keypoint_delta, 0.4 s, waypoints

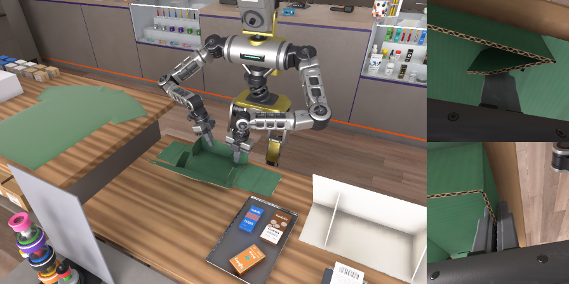R -46 836 1157, 30 94 -16, 49 -1 87, 3. L 64 848 1045, -12 99 7, 86 14 -48, 0. Base. Camera 892, -3 58 81, 100 4 0

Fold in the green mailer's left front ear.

R500500499503500505499500497 L493498520500499500500499500 B500500500
